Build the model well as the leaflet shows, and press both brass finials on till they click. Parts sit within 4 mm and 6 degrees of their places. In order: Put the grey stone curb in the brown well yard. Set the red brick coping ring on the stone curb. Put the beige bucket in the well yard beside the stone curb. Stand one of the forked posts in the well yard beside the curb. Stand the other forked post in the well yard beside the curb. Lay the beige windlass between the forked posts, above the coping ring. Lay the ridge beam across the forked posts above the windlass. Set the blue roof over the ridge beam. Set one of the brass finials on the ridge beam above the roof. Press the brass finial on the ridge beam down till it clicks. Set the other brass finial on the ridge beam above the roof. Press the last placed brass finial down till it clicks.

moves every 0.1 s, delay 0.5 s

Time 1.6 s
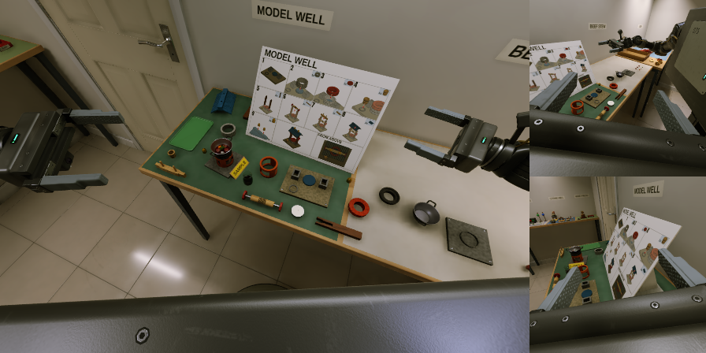C556 R585585346423507564563485577110e647586237 L435561309599507510510510401110e356603258

hold
R500498500 L500498500
R500492500e500492500 L500492500e500492500
R500484500e500484500 L500484500e500484499
R500477500e500478500 L500477500e500478500
R500473499e501476500 L500473499e499476502
R500473500e501476500 L500473500e499476503
R500477500e500478500 L500477500e500478501
R500480500e500479500 L500480500e501479499
R500479500e500479500 L500479500e500479499
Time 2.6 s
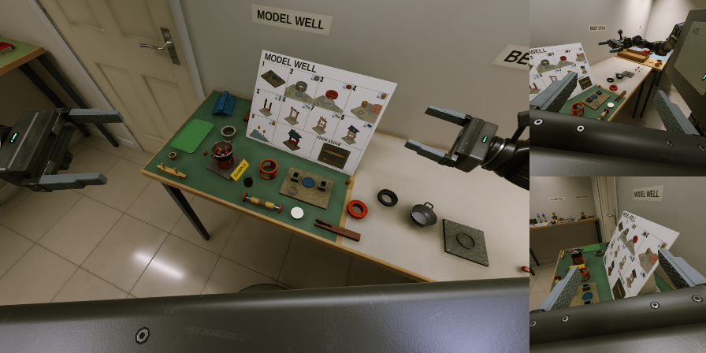C556 R585585346423507564562485577110e647587237 L435561309599507511510510401110e356604258

R500479500e500479500 L500479500e500479500
R500479500e500479500 L500479500e500479500
R500480500e500479500 L500480500e500479499
R500483500e499480499 L500483500e501481497
R500489500e499486499 L500490500e502487497
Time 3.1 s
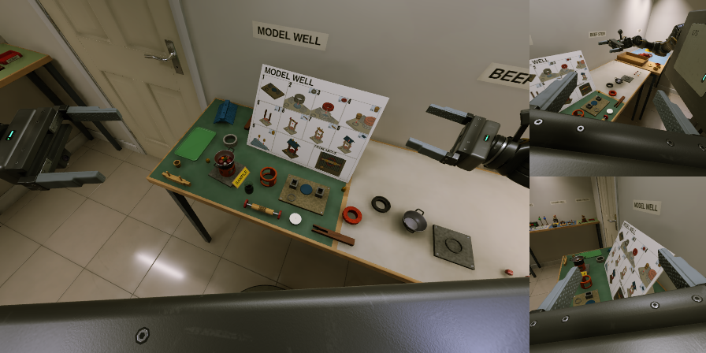C556 R585584346423507564562485577110e647586237 L435560309599507511510510401110e356603259

hold
L500500500
hold
hold
hold
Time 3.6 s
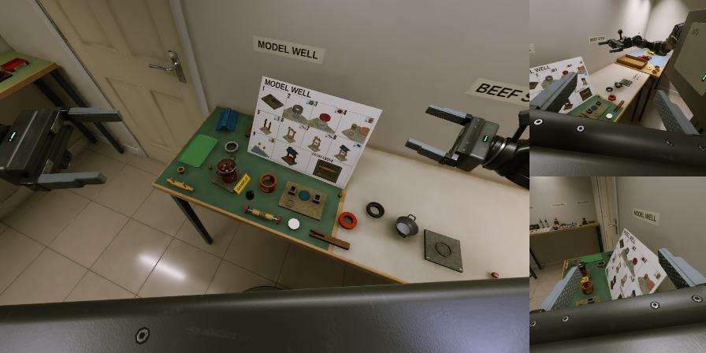C556 R585585346423507564563485577110e647586237 L435561309599507511510510401110e356603259

B504500498
B516500492
B532500484
B545499478
R501504508 B552499474
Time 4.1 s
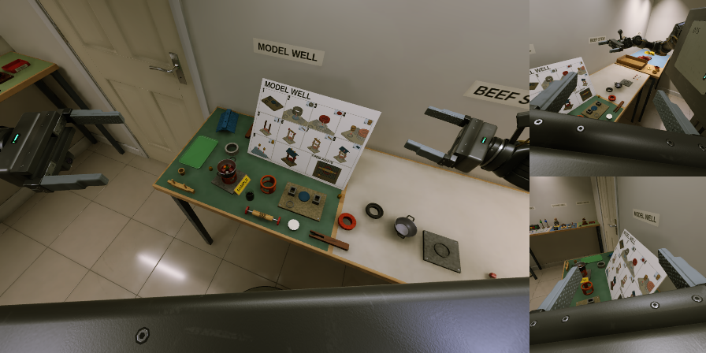C556 R585585346423507564563485577110e647586237 L435561309599507511510510401110e356603258

B553499474
B546499479
B532499485
R499497494 B515500493
hold
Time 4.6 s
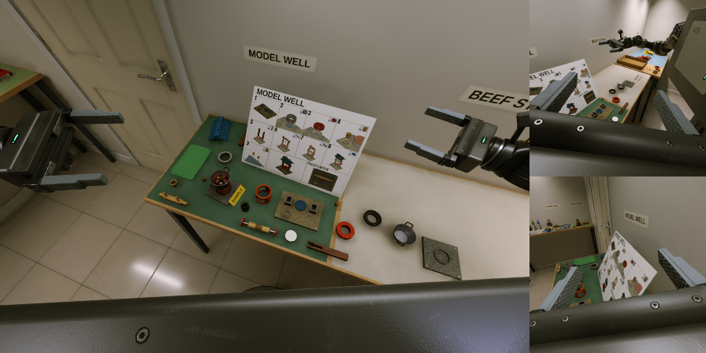C555 R586585346423507564563484576110e647586237 L435561309599507511510510401110e356603254

hold
hold
hold
hold
hold
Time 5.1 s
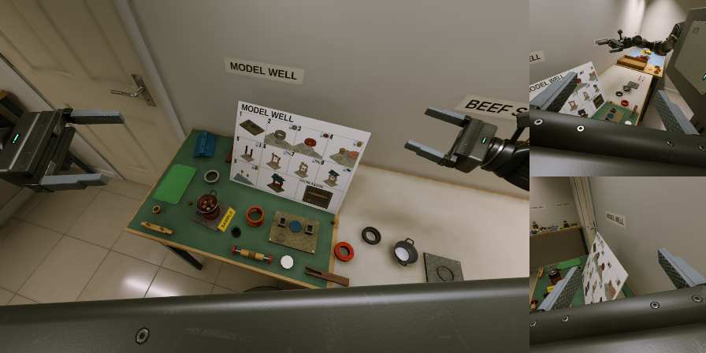C556 R585586346423507564562485577110e646586236 L435562309599507510510510401110e356603257

hold
hold
L501509505500499500476
L502521513499499501500
L502534521498498502500
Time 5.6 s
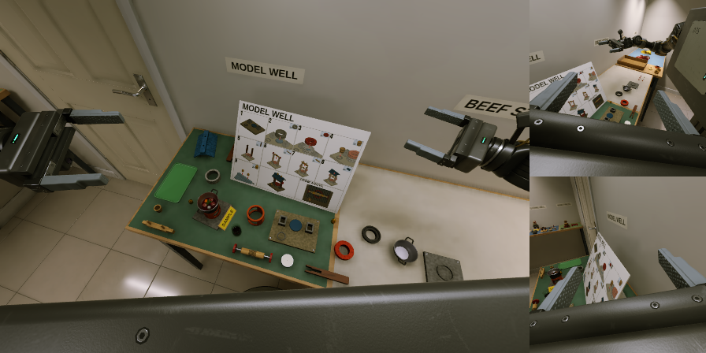C556 R585586346423507564562485577110e646586236 L435561309599507511510510401110e356603257

L503542526498497503500e501503497
L503546528498496504500e498499496
L503547529498494505500
L502547531497493506500
L502547533496493506500
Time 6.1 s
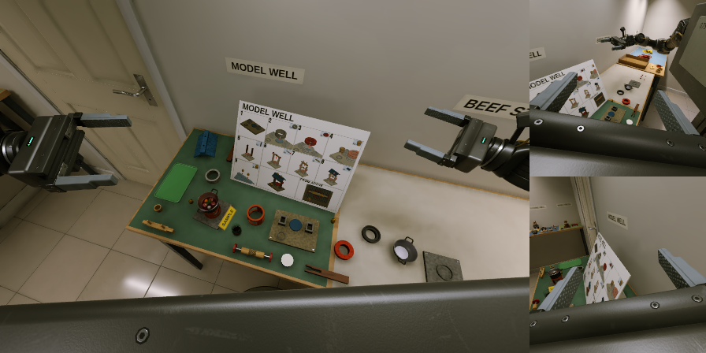C556 R585585346423507564563485577110e646586237 L436567312599508511511510401103e357604258

L502546534496492507500
L502546534496491508500
L501546534495491509500
L500545535494490509500
L501546536494489510500e516509516
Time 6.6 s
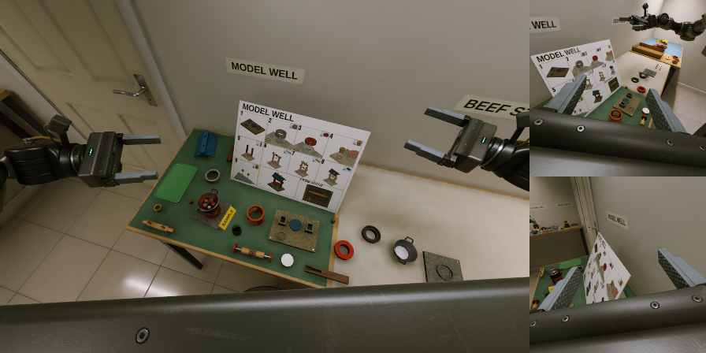C555 R585585346423507564563485577110e647586237 L437591328597516519518506402086e358606258

L501546535494488510500
L501547533494488511500
L500548531494487511500
L501549528493486512500
L502551523493486512500
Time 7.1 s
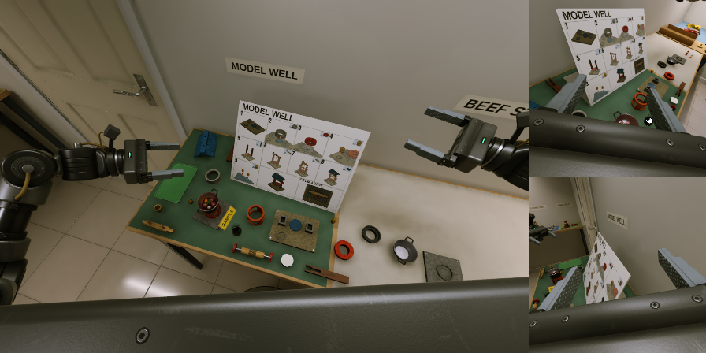C556 R585585346423507564563485577110e647586237 L438615345590531531533501405086e364609265

L504549517494487511500e521515505
L505545511495490509500e521516501
L506534506497493505500
L505522504499497502500
L503510502
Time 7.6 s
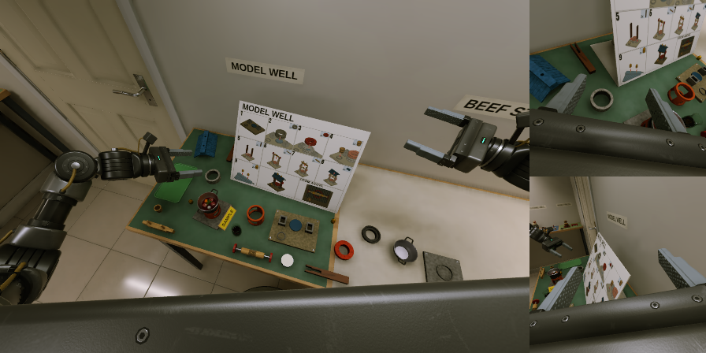C556 R585586346423507564563485577110e647586237 L439641361573552544552499415086e372614272

L501503501
hold
hold
hold
hold
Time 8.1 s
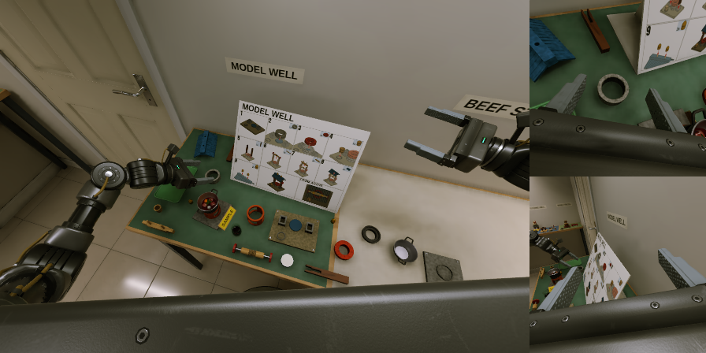C556 R585585346423507564562485577110e646586237 L441659366562561549562500421086e381620273

L503509503
L506517506
L508522508
L508522508
L507519506
L506514504
L502507502
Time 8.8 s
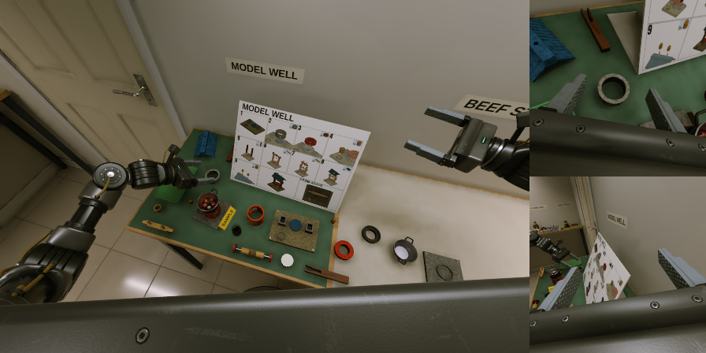C556 R585585346423507564562485577110e647586237 L442660366562561549562500422086e382620273

L501502501
hold
L500500500500499500460
L500500500500500500460
L500500500500500500460
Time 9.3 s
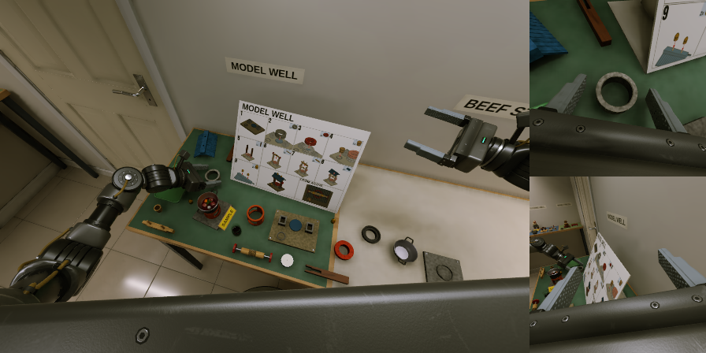C556 R585585346423507564563485577110e646586237 L446670369562561549562500421086e388622276

L500499500500500500460
L500500500500500500460
L500500500500500500490
L500500500500500500490
L500500500500500500490
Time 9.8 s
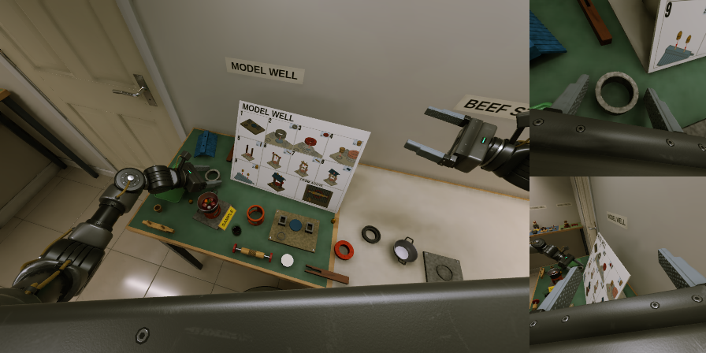C556 R585585346423507564562485577110e646586237 L446671370562561549562500422072e388622276

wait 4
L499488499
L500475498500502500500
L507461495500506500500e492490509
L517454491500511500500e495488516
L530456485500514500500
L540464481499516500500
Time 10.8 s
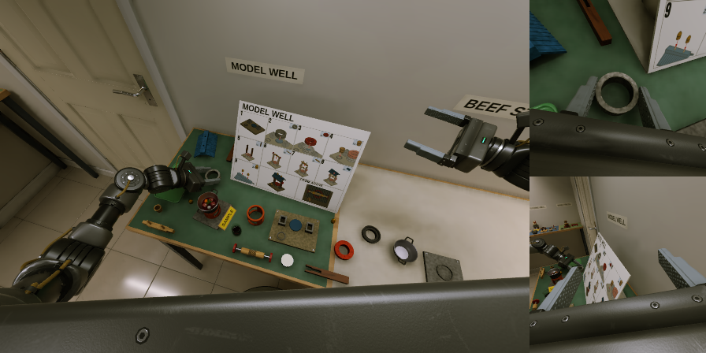C556 R585585346423507564562485577110e646586237 L446671370562561549562500422057e388622276

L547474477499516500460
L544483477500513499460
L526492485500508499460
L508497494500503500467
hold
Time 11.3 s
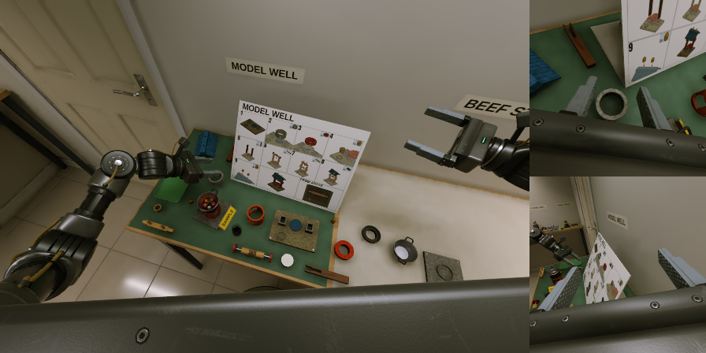C556 R585585346423507564562485577110e647586237 L452652366567562541552501415054e385618281

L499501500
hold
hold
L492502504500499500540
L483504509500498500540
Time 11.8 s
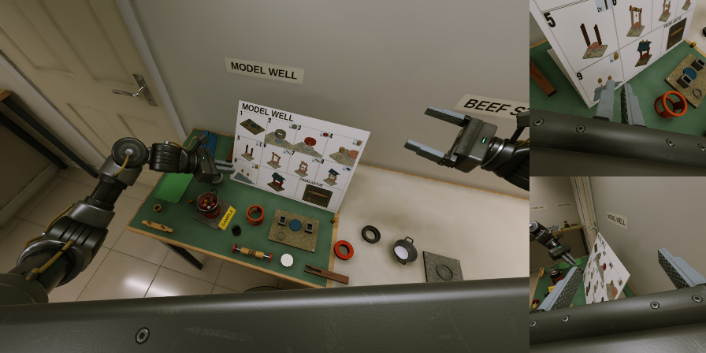C556 R585585346423507564562485577110e646586237 L468644358573562528536500407004e389616287

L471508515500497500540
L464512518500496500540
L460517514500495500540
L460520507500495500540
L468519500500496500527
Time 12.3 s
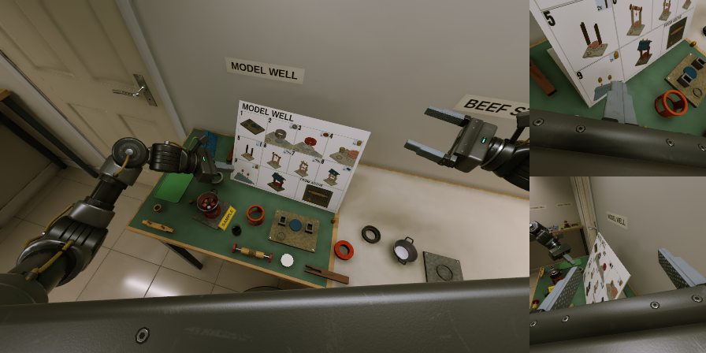C556 R585585346423507564563485577110e646586237 L467645358573562529536500407002e389616287

L477517497
L490515498500499500500
L500513500
L504509501
hold
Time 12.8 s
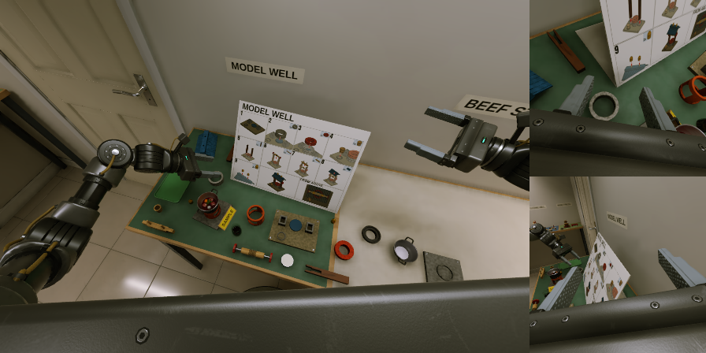C556 R585585346423507564562485577110e647586237 L450652365571562533542500409074e382614284

hold
L499499499
L500501500
L503508502e507505500
L507516504
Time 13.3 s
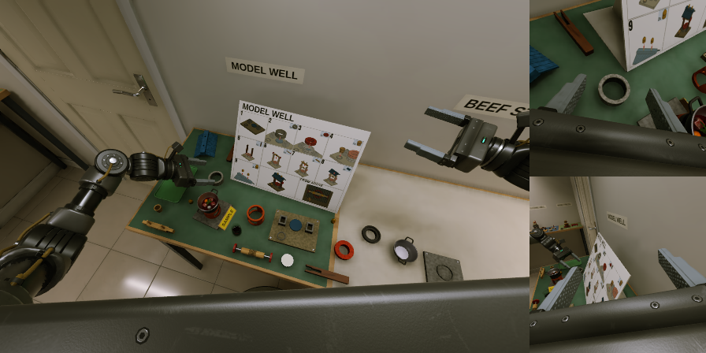C556 R585585346423507564562485577110e646586237 L445659364571562535544500410086e381615281

L510522504
L510522505
L508518504
L506513502
L502507501
